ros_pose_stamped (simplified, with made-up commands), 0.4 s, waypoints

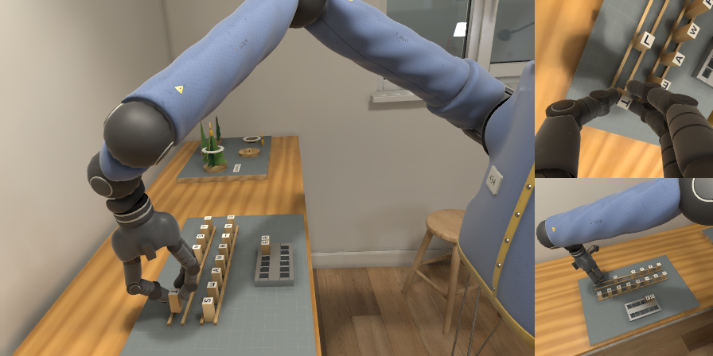R 795 114 90, -12 -21 -97, -91 -37 19, 10, tips 0 -18 177, 15 13 177, -15 16 179. Base. Camera 558 710 543, 7 -93 -37, -100 -5 -6
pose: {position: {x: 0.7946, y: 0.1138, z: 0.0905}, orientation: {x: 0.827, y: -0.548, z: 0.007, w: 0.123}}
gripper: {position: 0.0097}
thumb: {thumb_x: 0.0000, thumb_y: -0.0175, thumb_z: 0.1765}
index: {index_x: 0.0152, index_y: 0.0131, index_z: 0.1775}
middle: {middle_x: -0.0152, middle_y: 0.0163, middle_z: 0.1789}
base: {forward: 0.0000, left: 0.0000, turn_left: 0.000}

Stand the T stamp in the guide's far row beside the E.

pose: {position: {x: 0.7578, y: 0.0748, z: 0.1214}, orientation: {x: 0.611, y: -0.782, z: -0.032, w: 0.116}}
gripper: {position: 0.0000}
thumb: {thumb_x: 0.0000, thumb_y: -0.0144, thumb_z: 0.1755}
index: {index_x: 0.0152, index_y: 0.0135, index_z: 0.1774}
middle: {middle_x: -0.0152, middle_y: 0.0125, middle_z: 0.1775}
